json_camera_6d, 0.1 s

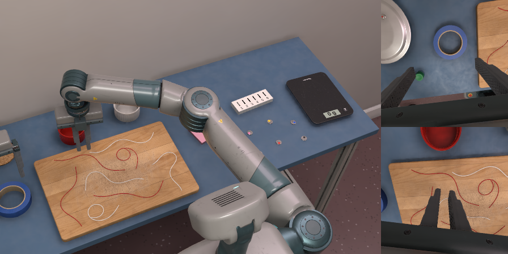R -324 55 1683, -6 64 77, 97 -15 20, 17. L -529 144 1511, -7 63 77, 89 -30 33, 128. Camera 1463, 7 -63 -77
{"right": {"position": [-0.324, 0.055, 1.683], "rotation": [-0.241, -0.756, 0.609, 0.969, -0.149, 0.199], "gripper": 0.017}, "left": {"position": [-0.529, 0.144, 1.511], "rotation": [-0.443, -0.711, 0.546, 0.894, -0.305, 0.328], "gripper": 0.128}}

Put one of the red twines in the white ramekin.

{"right": {"position": [-0.353, 0.084, 1.690], "rotation": [-0.226, -0.765, 0.603, 0.972, -0.136, 0.192], "gripper": 0.017}, "left": {"position": [-0.530, 0.144, 1.511], "rotation": [-0.443, -0.711, 0.546, 0.894, -0.305, 0.329], "gripper": 0.128}}
